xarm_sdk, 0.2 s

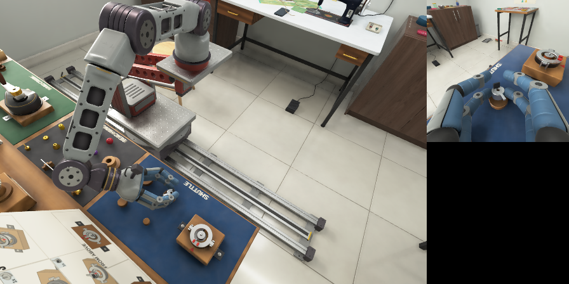R 661 -560 825, 70 56 -44, 62 -78 0, 20, tips 18 -18 146, 18 18 147, -18 18 147, -18 -18 147. Camera 886 -767 1426, -30 56 -77, 82 56 9
arm.set_servo_cartesian([660.8, -559.6, 824.6, -179.5, -63.8, 38.0])
arm.set_gripper_position(132)
arm.move_thumb(18.4, -17.9, 146.5)
arm.move_index(18.4, 17.7, 147.0)
arm.move_middle(-18.4, 18.5, 147.0)
arm.move_ring(-18.4, -18.1, 146.8)

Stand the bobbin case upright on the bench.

arm.set_servo_cartesian([660.8, -559.6, 825.6, -179.4, -63.8, 37.9])
arm.set_gripper_position(242)
arm.move_thumb(18.4, -26.6, 146.5)
arm.move_index(18.4, 26.8, 146.5)
arm.move_middle(-18.4, 19.5, 144.4)
arm.move_ring(-18.4, -20.2, 144.2)
